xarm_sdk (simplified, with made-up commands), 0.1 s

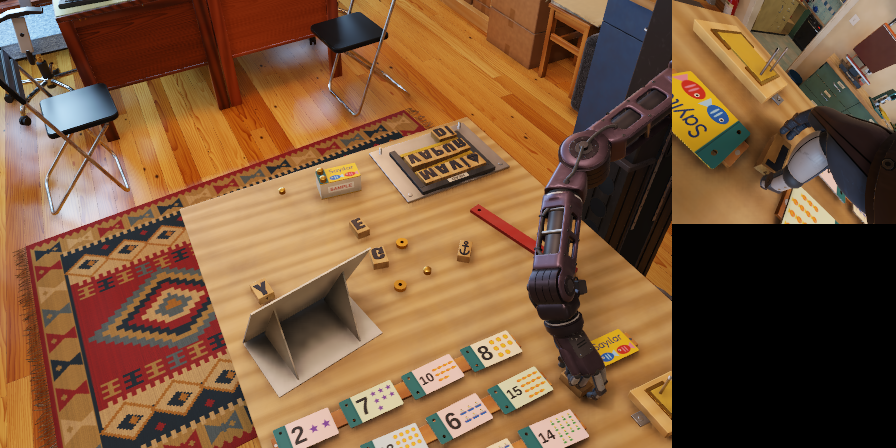R 331 -606 27, 0 0 -100, 99 14 0, 59, tips 13 4 105, 20 76 105, 6 75 105, -8 34 55, -18 33 49. Base. Camera 700 -1182 1005, -68 24 -70, 40 92 -7
arm.set_servo_cartesian([331.1, -606.5, 26.8, -179.9, 0.0, 98.1])
arm.set_gripper_position(627)
arm.move_thumb(12.5, 3.7, 104.8)
arm.move_index(20.1, 76.0, 105.4)
arm.move_middle(5.7, 75.5, 105.1)
arm.move_ring(-8.3, 33.8, 55.0)
arm.move_little(-18.0, 32.5, 49.5)
base.move(0.0, 0.0, 0.0)

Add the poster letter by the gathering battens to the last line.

arm.set_servo_cartesian([330.9, -606.7, 23.8, -179.9, 0.1, 98.0])
arm.set_gripper_position(612)
arm.move_thumb(12.5, 1.7, 104.8)
arm.move_index(20.1, 77.0, 105.4)
arm.move_middle(5.7, 77.5, 105.1)
arm.move_ring(-8.3, 33.8, 56.0)
arm.move_little(-18.0, 32.5, 50.5)
base.move(0.1, 0.1, 0.0)
